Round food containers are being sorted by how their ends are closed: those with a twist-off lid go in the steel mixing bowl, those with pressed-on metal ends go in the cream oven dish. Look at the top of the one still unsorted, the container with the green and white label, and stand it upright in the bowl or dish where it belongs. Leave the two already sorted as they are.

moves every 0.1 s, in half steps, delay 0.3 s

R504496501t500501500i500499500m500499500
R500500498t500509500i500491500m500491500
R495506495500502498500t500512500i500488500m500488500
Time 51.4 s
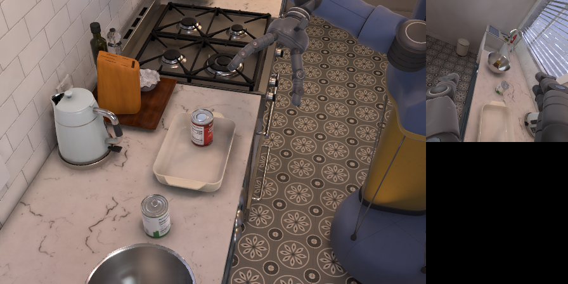C545 R538664469455545423414457525152t500408677i515590678m485590678e555665632

R485514488501508494500t500511500i500489500m500489500
R473524483504512491500t500509499i500490499m500490499
R461536476506516485500t500507500i500489500m500489500
R450546469507520481500t500506500i500489500m500489500
R441554462507522479500t500506500i500496500m500496500
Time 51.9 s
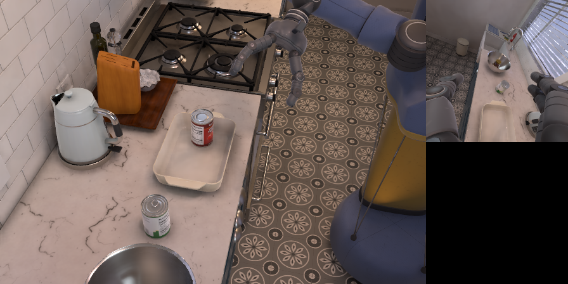C545 R536666468454546424413458527136t500420677i515579679m485579679e554665630

R436560461507524479500t500507500i500496500m500496500
R434562460510528478500t500499500i500499500m500499500
R433560462510528478500t500504501i500491500m500491500e451526407
R442552467507524481500t500501500i500498500m500498500
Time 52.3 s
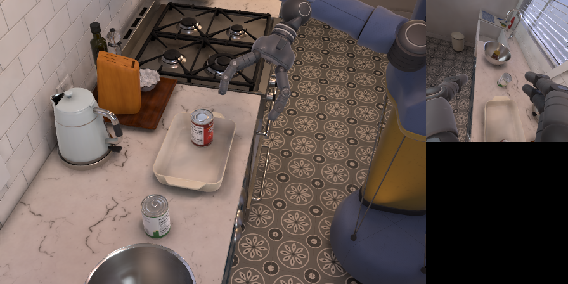C545 R525676462451556432413468537117t500428677i515567678m485567678e547662619

R457538475505518487500
R470526482504514491500t500514500i500492500m500492500
R473522485504512491500t500502500i500502500m500502500e485512461
R473524485504512491500e491496469
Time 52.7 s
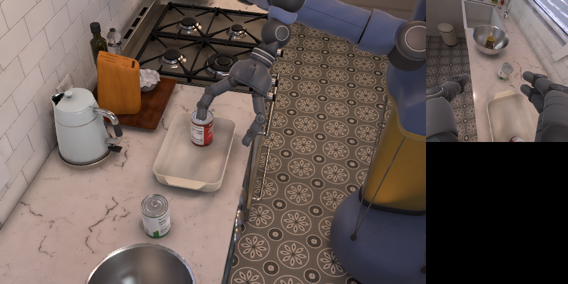C545 R510690454451567445416480551108t500432678i515562678m485562678e538667600

R475524485504512493500t500495499e496486476
R477520486502512492500e497488481
R477518486502510492500e497488481
R477518486502510492500e497488481
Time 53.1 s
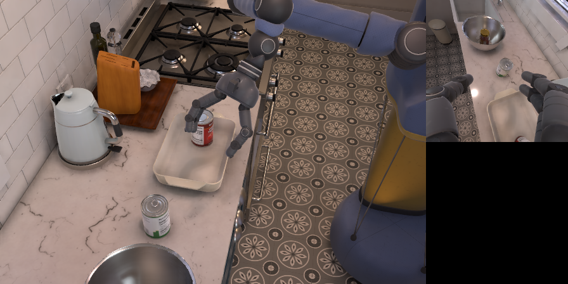C545 R503696450452573452420485558103t500437678i515562679m485562679e534670590

R477518486502510492500e497490481
R478518488502508492500e499486481
R478518488504508493500e503468486
R478518488502510492500e508452485
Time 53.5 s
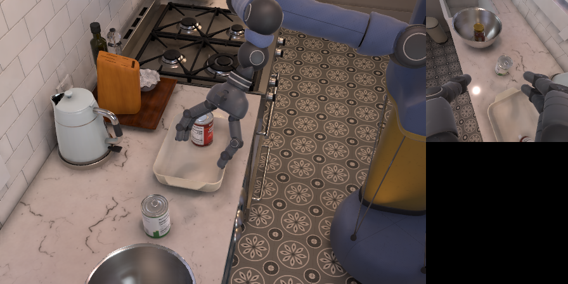C545 R498702447453577457424489564107t500434677i515564678m485564678e533667585

R478518488502510492500e508454484
R476518490502508492500e507458479
R476522490502510492500e508456475
R470526486502512490500e511444464
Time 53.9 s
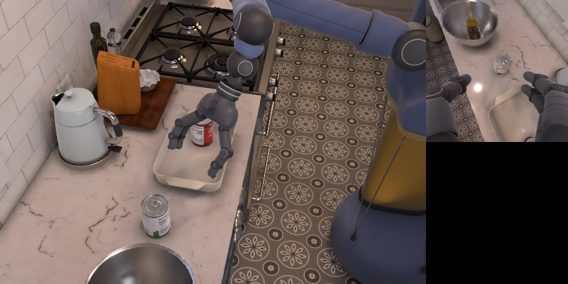C545 R493707444455581462428492568107t500434677i515564678m485564678e535658581

R465532483503514488500e514438454
R462534480503514486500e517436442
R459536481503514486500e517440432
R457540481503514486500e518446422
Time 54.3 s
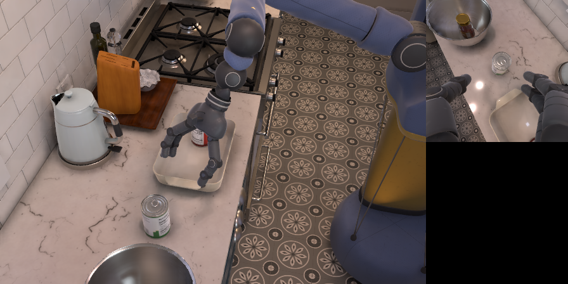C545 R487713441458585468433495574107t500434677i515565678m485565678e537645575

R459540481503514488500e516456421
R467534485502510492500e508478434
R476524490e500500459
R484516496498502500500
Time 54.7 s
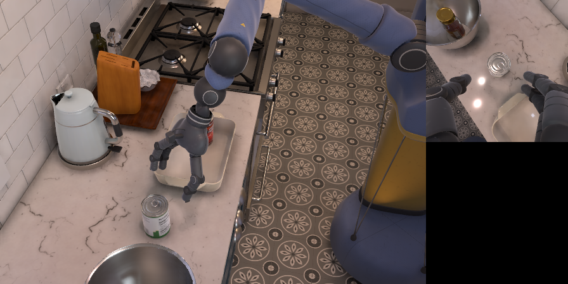C545 R478722436464590475441498580108t500434677i515565678m485565678e542630561

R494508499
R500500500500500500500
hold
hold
